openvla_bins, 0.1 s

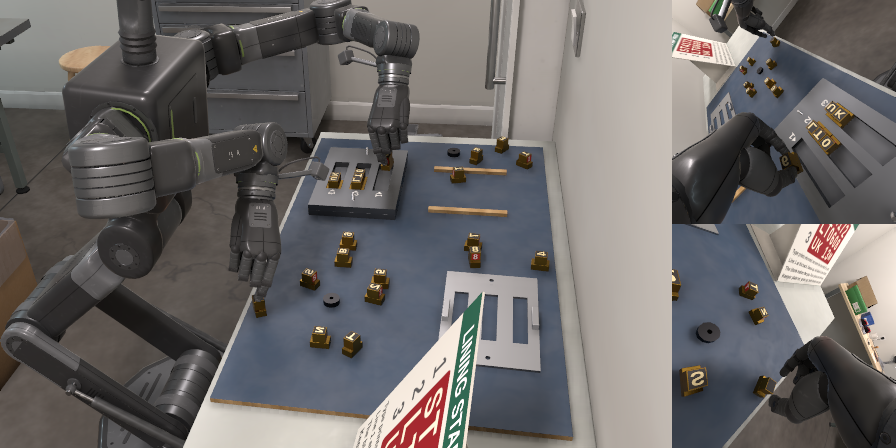R -125 97 1187, -21 85 49, 21 53 -82, 17, tips 15 24 125, 15 69 126, 6 44 74, -10 40 66, -22 39 60. L 99 -136 1470, 16 79 59, 31 -61 73, 7, tips 15 -31 124, 16 -61 125, 7 -45 63, -10 -43 56, -22 -42 51. Base. Camera 1670, -5 -83 -55

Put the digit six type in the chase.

128 128 128 128 128 128 45 128 128 128 128 128 128 128 128 128 128 128 128 128 128 128 123 126 131 130 158 145 0 128 128 128 128 128 128 128 128 128 128 128 128 128 128 128 128 128 128
